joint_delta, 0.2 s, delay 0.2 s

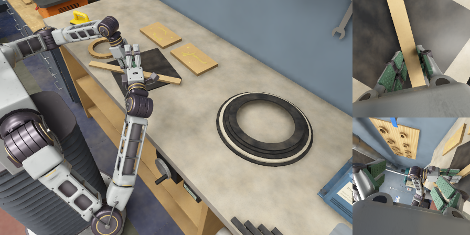R joints 9 41 6 135 -77 42 62, 492 -143 258, 46 87 16, 3 17 -99, 112. L joints 67 36 -58 105 -106 92 5, 577 63 32, 18 -27 -94, -83 -56 0, 34. Torso joints 343. Camera 109 -891 861, 41 51 -76, 78 -63 0

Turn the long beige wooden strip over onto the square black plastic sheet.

L500501500500500500500523
